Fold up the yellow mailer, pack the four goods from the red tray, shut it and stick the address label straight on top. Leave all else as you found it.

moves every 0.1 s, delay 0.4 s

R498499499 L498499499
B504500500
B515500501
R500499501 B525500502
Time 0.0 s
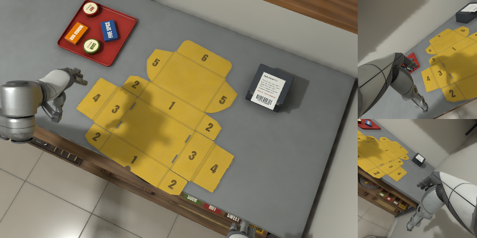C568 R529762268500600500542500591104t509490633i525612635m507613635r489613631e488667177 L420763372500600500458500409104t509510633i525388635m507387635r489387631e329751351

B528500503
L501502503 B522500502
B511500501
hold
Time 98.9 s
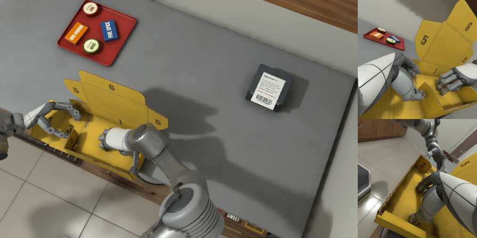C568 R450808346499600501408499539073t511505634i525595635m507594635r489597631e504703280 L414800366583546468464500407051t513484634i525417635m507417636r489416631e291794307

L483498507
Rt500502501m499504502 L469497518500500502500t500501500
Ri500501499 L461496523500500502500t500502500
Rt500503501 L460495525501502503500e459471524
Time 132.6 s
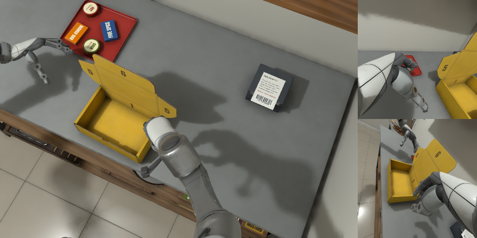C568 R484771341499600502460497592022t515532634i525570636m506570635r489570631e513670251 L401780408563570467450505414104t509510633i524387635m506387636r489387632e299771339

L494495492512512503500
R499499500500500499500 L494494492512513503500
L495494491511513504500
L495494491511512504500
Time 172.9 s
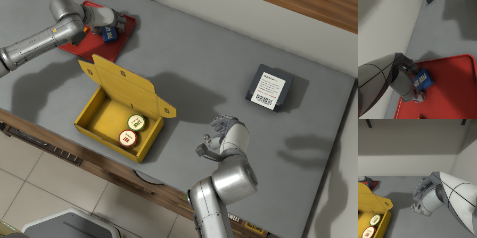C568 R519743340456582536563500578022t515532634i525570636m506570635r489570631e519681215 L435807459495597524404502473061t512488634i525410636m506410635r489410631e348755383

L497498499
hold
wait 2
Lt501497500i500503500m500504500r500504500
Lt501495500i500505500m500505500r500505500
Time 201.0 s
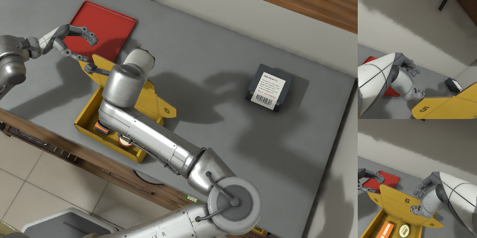C568 R463742383473595515548500588032t515527634i525574636m506575635r489575631e525696283 L429767416588541474472500404049t513482634i525416636m506416635r489416631e320792352

R496502501 L500499499
hold
hold
Rt500502500i500498500m500498500r500498500
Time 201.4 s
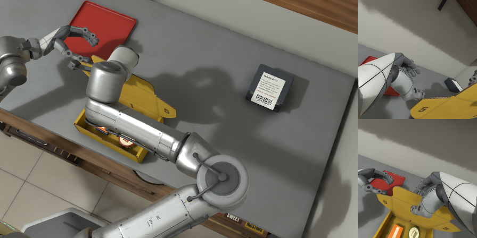C568 R453748388473595515548500588032t515527634i525574636m506575635r489575631e520700295 L429767416588541474472500404049t513482634i525416636m506416635r489416631e321793352

Rt501505500i500494500m500495500r500495500
hold
Rt501504500i500494500m500495500r500495500
Rt500503500i500494500m500495500r500495500
Ri500494500m500495500r500495500
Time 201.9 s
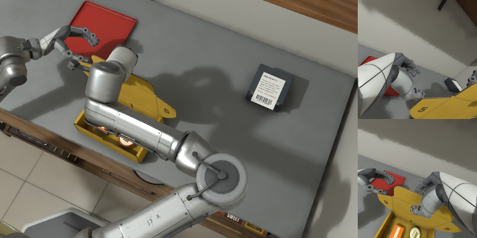C568 R453748388473595515548500588031t515527634i525574636m506575635r489575631e520701296 L429767415588541474472500404049t513482634i525416636m506416635r489416631e321793352

Rt500503501i500494500m500495500r500495500
Rt501503501i500494500m500495500r500495500
Rt501504500i500494500m500495500r500495500
Rt501506500i499494500m500495500r500495500
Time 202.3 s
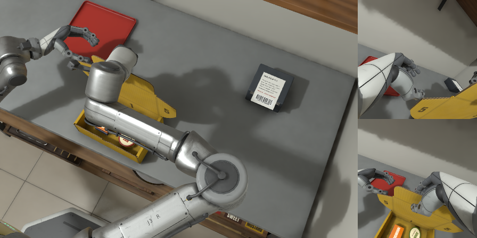C568 R453748388473595515548500588019t516532634i525567636m506568635r489568631e520701296 L429767416588541474472500404049t513482634i525416636m506416635r489416631e321793352

Rt501506500m500495500r500495500
Rt501505500m500495500r500495500
Rt500502500i500497499m500498500r500496500
Rt502517494i498488496m500496498r500494500
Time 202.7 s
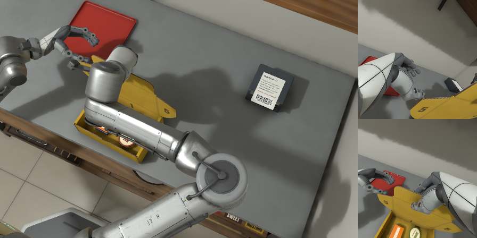C568 R453748388473595515548500588009t516536635i525559636m506562636r489562631e520701296 L429767416588541474472500404049t513482634i525416636m506416635r489416631e321793352

Rt504532485i496480491m500492495r500495498
Rt506543475i494475486m499489493r500493496
R499500499t506542476r500491496
Rt506542476i494474486m499489494r500493497
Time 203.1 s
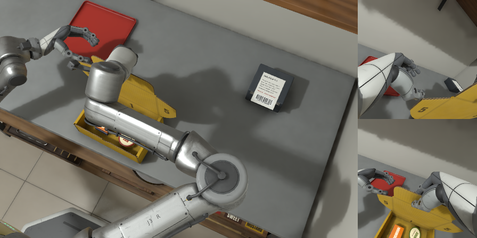C568 R453748388473595515548500588001t517540635i525556636m506557636r489557632e520701296 L429767415588541474472500404049t513482634i525416636m506416635r489416631e321793352

Rt505542476
Rt505542476r500492496
Rt505542476
Rt505542476
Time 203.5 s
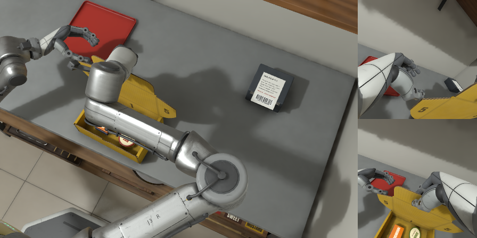C568 R453748388473595515548500588000t517542634i524555636m505556634r489555632e520701296 L429767416588541474472500404049t513482634i525416636m506416635r489416631e321793352

Rt505542476
Rt505542476
R499500499t505542476 L499499498500501500500
R499503499t505542476 L497499489500502500500
R499506499t505542476m501490495 L496499480500503500500
Rt505542476 L495500472500506500500
R499506499499501500500t505542476 L498500469500509500500
Rt505542476 L506500470500510500500t500503500
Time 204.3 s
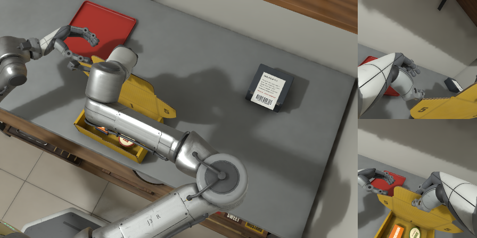C568 R453748388473595515547500588000t517542634i525554636m505555634r488555632e520701296 L429767415588541474471500404049t513482634i525416636m506416635r489416631e321793352

Rt505542476 L515499471499510500500
Rt505542475 L523499476t499508500
Rt505542476 L528499484500502500500t499508500
Rt505542476 L528499495500499500500t499506500
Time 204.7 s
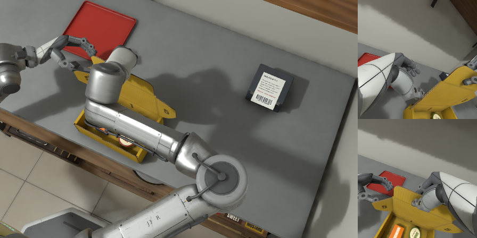C568 R453748388473595515548499588000t517542634i525554636m507555634r488555631e520701296 L428767404585541467463500407045t514478634i525416636m506416635r489416631e316794349

Rt505542476m498491495 L524499505500498500500
Rt505542476 L518500510500497500500t500501500
Rt505542476 L512500510t500498500
Rt504542476 L506500506t501496500
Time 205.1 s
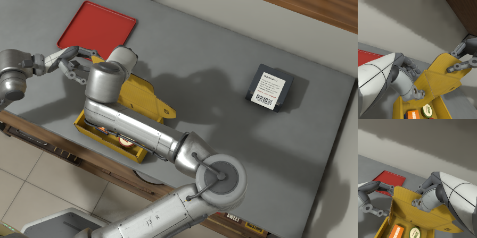C568 R453748388473595515548500588000t517542634i525554636m507555634r488555631e520701296 L437767394582541459455500411051t513483634i525416636m506416635r489416631e321794349

Rt504542476 Lt501495500
Rt504542476i492474486 Lt501494500
Rt504542476r501492496 Lt501493500
Rt503533484i494480490m500493497r501494497 L498499499t500498500i500502500m500502500r500501500
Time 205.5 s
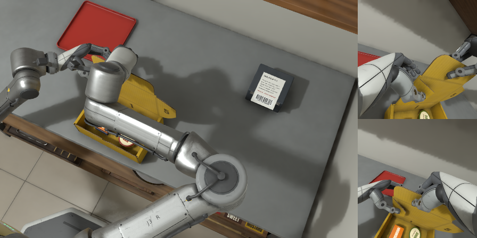C568 R453748388473595515548499588000t517542634i525554636m505555634r488555631e520701296 L445767398583541461457500410055t512488634i525416636m506416635r489416631e329793351

Rt501512496i498493497m500498499r500498499 L491499494500501499500t500499500i500505500m500505500r500505500
Rt500499500i499500500m500501500r499500500 L481499491500502499500i500505500
Ri500501500r499501500 L467499497500502500500i500505500m500505500r500505500
R500505498i500501500m500501500 L459497505501502502500i500505500m500505500r500505500
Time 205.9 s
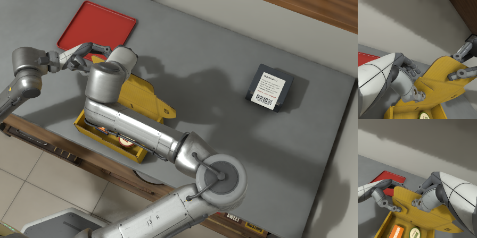C568 R453748388473595515548499588000t517542634i526554636m505555634r489555631e520701296 L445767398583541461458500409054t512487634i525416636m506416635r489416631e330793351

R509499494t500500499i500501500m500501500r500501500 L466485508503501506500t500493500m500501500
R520495487t500498500i500503500m500503500r500503500 L480472508506501511500t501488499i500505499m500502499r500503500
R534492479t499495499i500509499m500507500r500509500 L491465505508501515500t500497500i500501500m500502500
R542491475501500501500t499491500i499514500m500510500r500509499e516489454 L496464503508500516500t500498500
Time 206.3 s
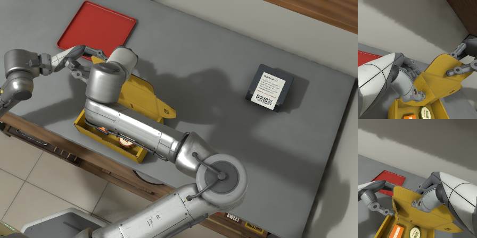C568 R453749388473595515548500588000t517539634i526556636m505556635r488556632e520702296 L437767396582540460456500410049t513486634i525422636m506421635r489420631e322794350

R543494474503501504500t498490500i499513500m501512501r500510499 L499466502508500515500t500497500
R540498475505502508500t498490501i499511500m501512501r500511500 L502469500508501515500t501495500i500499500
R533504479507503512500t498490500i500509499m501512500r501512501 L510474496508501515500t501495500
R527508483508503514500t498490500i500510500m500512500r501513501 L519479491508501515500t501489498i499506498m500503499
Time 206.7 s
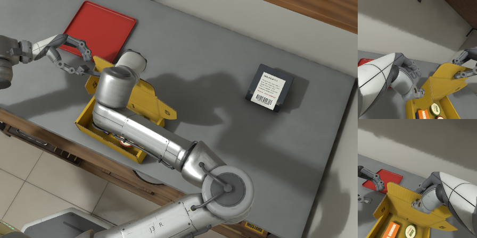C568 R461748384473595515548500588006t516537634i526559636m505560635r488560632e524700287 L427758400575555462455500411036t514478634i525427635m506424635r489425631e315785361

R524510485509503515500t499492500i500509500m500509500r500510500 L524481488509501516500t502476493i499514496m500507497
R523510485510504515500 L525482487509501516500t500501500i500499500m500499500
R523510485510504515500 L524483486508502515500t498508502
R523511485510504514500r500501500 L523484487508502514500
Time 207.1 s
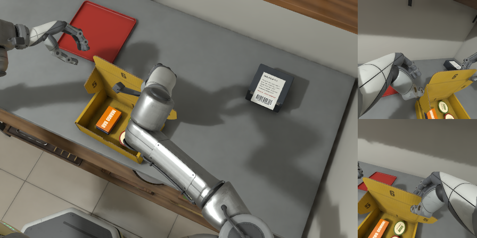C568 R478747374463590522551499586033t514525634i525575635m506575635r488574631e530699263 L428746400560574470455500411033t514475634i525426635m506426635r489425631e321768377

R522513486510504514500 L519486489507501511500
R521517487510505514500 L513490492505501508500
R520520488510506514500 L506495496502501505500
R521522491510506513500
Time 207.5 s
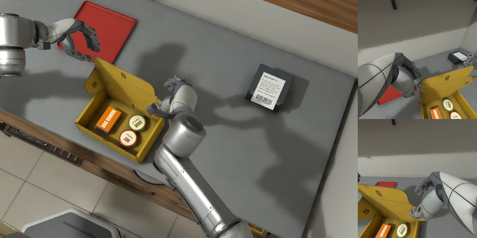C568 R488751368446576536555500584050t513518634i525584635m506584635r488584631e530703245 L438739396540589479453500412024t516468633i524429635m506427635r489425631e337752387

R525523502509505512500
R526522516508504510500
R522517523505503506500
R515509522503501503500 L499499500
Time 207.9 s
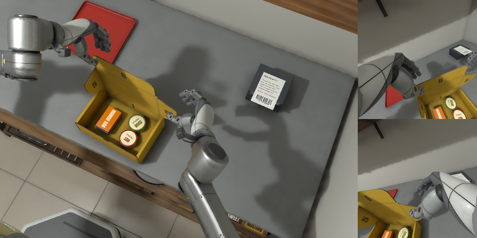C568 R498758363435558550561500580050t513517634i525584635m506584635r488584631e529714232 L445736393527595485452500412031t515473634i525426635m506425635r489425631e348741389

R507503513
R501499504
hold
hold
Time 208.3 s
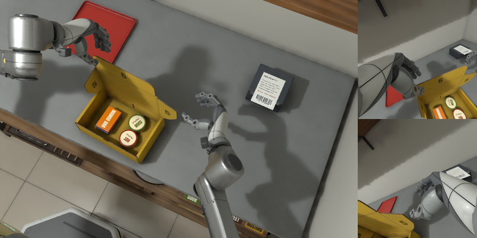C568 R509766368431542559565501576050t513517634i525584635m506584635r488584631e527732232 L445736393527595485452500412031t515473634i525426635m506425635r489425631e348741389

hold
hold
R498499500 L498500500
R497499500
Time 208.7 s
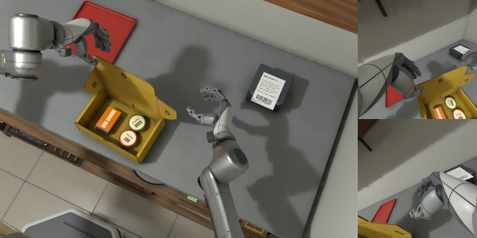C568 R511767372430541559565500576050t513517634i525584635m506584635r488584631e528733236 L445735392527595485452500412031t515473634i525426635m506425635r489425631e348741389

hold
hold
hold
R491499501500502500500 L507504495
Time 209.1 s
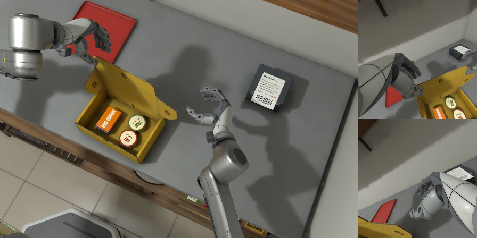C568 R511767372430541559565500576050t513517634i525584635m506584635r488584631e527733236 L445735393527595485452500412031t515473634i525426635m506425635r489425631e348741389

R483499503500503500500 L517510489
R479499506 L523514485
R478498508 L526515485500501500500
R484498506 L527516484
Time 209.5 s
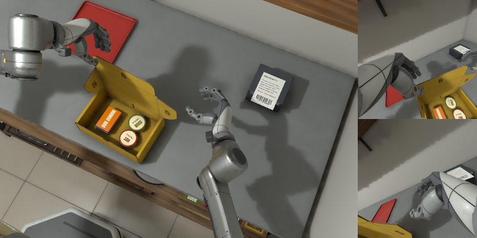C568 R511767372431541560565500576050t513517634i525584635m506584635r488584631e527733236 L445736393527595485452500412031t515473634i525426635m506425635r489425631e348741389

L526515484500501499500
L524513485
R499499499 L520511487
L510506492
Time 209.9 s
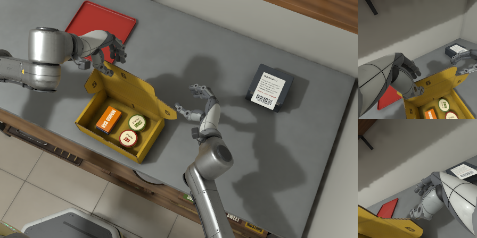C568 R502767375432541561567500574050t513517634i525584635m506584635r488584631e526741237 L456742387526595484451499413031t515473634i525426635m506425635r489425631e355743386

L502501498
hold
hold
hold
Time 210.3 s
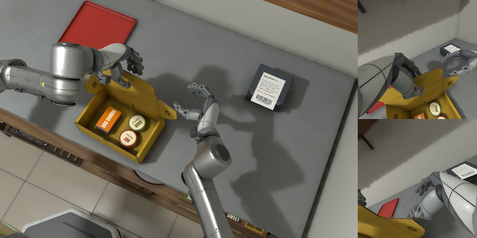C568 R502767375432541561567500574050t513517634i525584635m506584635r488584631e525742238 L466748381526595484450499413031t515473634i525426635m506425635r489425631e364746382

hold
hold
L498498498
hold
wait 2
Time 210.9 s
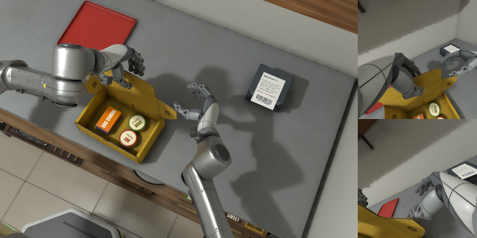C568 R502767375432541561567500574050t513517634i525584635m506584635r488584631e525742238 L467748381527595484450500413031t515473634i525426635m506425635r489425631e364746382

R499499499 Lt500497500i500502500m500503500r500503500
Lt501495500i500504500m500504500r500505500
Lm500505500
R498498499 Lt501496500i500504500m500505500r500505500
Lt500497500i500504500m500504500r500505500
Lt500497500i500504500m500505500
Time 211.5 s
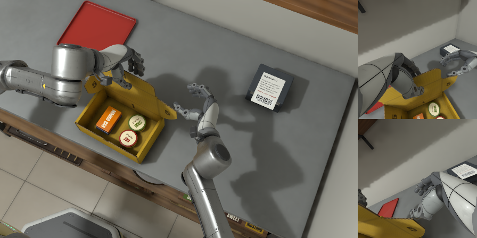C568 R502767375432541561567500574050t513517634i525584635m506584635r488584631e525742238 L466748381527595484450500413031t515473634i525426635m506426635r489425631e365746382

Lt500497500i500504500m500505500r500505500
Lt500497500i500504500m500505500r500505500
Lt500497500i500504500m500505500r500505500
Lt500497500i500504500m500505500r500505500
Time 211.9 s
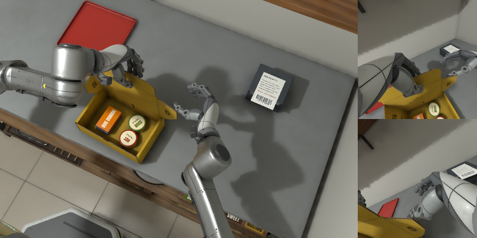C568 R502767375432541561567500574050t513517634i525584635m506584635r488584631e525741238 L466748381527595484450500413019t516467634i525431635m506432635r489432631e365746382

Lt500497500i500504500m500505500r500505500
Lt501497500i500504500m500505500r500505500
Lt501496500i500504500m500504500r500504500
Li500505500
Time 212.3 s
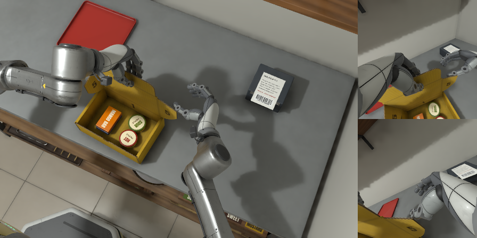C568 R502767375432541561567500574050t513517634i525584635m506584635r488584631e525741238 L466748381527595484450500413010t516464634i525436635m506438635r489438631e365746382

Lt500499500i500502500m500501500r500502500
Lt501484494i499507496m500505497r500503499
Lt504469485i497515492m500509494r500505498
Lt506459477i496520489m499513493r500507497
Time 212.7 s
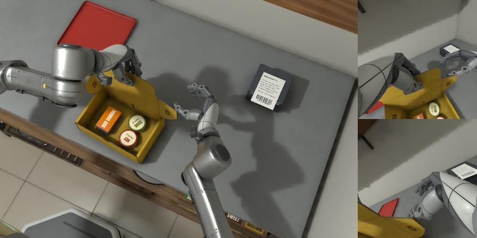C568 R502767375432541561567500574050t513517634i525584635m506584635r488584631e525741238 L466748381527595484450500413002t517461634i525441635m506443636r489443631e365746382

Lt505461478m499513493
Lt505461478r500508496
Lt505462479i496520490
L499499499500500500500t505462479
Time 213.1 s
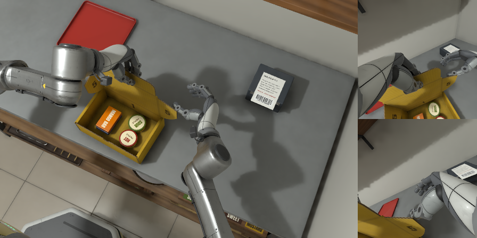C568 R502767375432541561567500574050t513517634i525584635m506584635r488584631e525741238 L466748381527595484450500413000t517459634i525445634m506444635r489444632e364746382

Lt505462479r500507497
Rt500500499 Lt505462478
Lt505462478
Lt505462478
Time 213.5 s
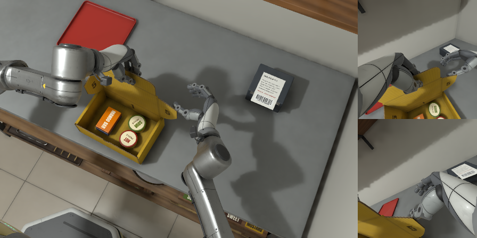C568 R502767375432541561567500574050t513518634i525584635m506584635r488584631e525741238 L466748381527595484450500413000t517458633i524445634m507445635r489445631e364746382

Lt504462479
L498500500t504462479
Lt504462479
Lt504462479
R494499495500499500500t500499501 L498501499t504462479r501508496
R486499488500498500500 L498504499t504462479
R477499483500495500500 L499506499t504462479
R471499481500491500500 Lt504462479r500507497
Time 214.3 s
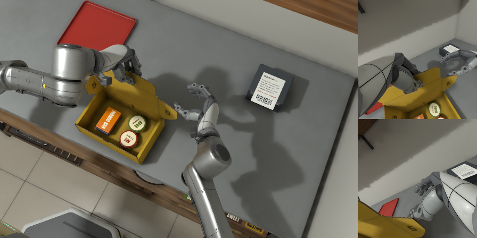C568 R502767375432541561567500574049t513518633i525584635m506584635r488584631e525741238 L466748381527595484450500414000t517458633i525445634m507445635r488445631e364746382

R467500488500489500500 L499506500t504462479
R464500498500489500500t499495500 Lt504462479i495519490
R467499508501491501500t499492500 Lt504462479
R476497516502492504500t499492500 Lt504462479
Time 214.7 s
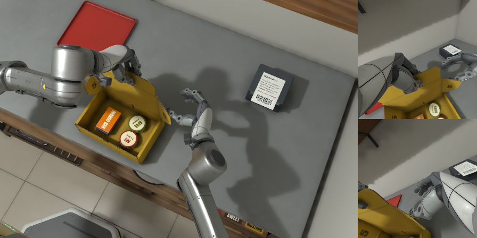C568 R495767370429541557563500578048t514520634i525584635m506584635r488584631e525741234 L466748380527595485450500414000t517458633i525445634m507445635r489445631e364746382

R486496518503493506500t499495500 Lt504462479
R495495516503493506500 Lt504462479
R499496511502495504500 Lt504462479
R500497505501498502500t500503500 Lt504462479r501508496
